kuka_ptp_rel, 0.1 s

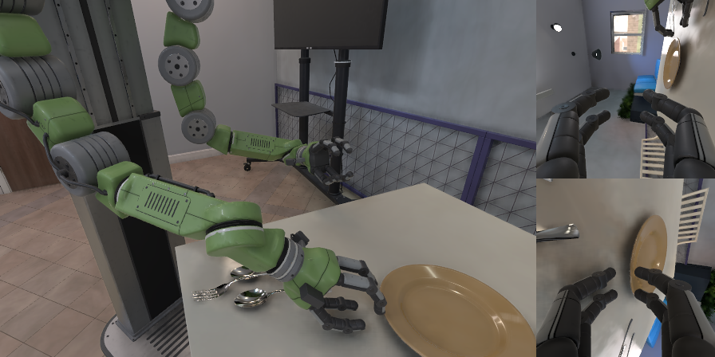R joints -8 4 25 58 46 -53 -30, 658 -15 40, 61 48 -63, 49 39 78, 25, tips 18 -21 146, 18 21 147, -18 21 147, -18 -21 147. L joints 44 -18 16 78 133 -90 -82, 489 264 155, 87 -46 20, 17 -10 -98, 46, tips 18 31 146, 18 -30 147, -18 -30 147, -18 30 147. Torso joints 710. Camera 742 -358 428, -56 71 -43, 80 60 -4

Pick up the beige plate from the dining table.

R: PTP_REL {A1 -0.66, A2 2.96, A3 -1.22, A4 -2.80, A5 -0.79, A6 0.68, A7 0.38}
R: GRIP(25.5)
L: PTP_REL {A1 0.02, A2 -0.05, A3 0.01, A4 0.05, A5 0.01, A6 -0.02, A7 0.02}
L: GRIP(46.0)
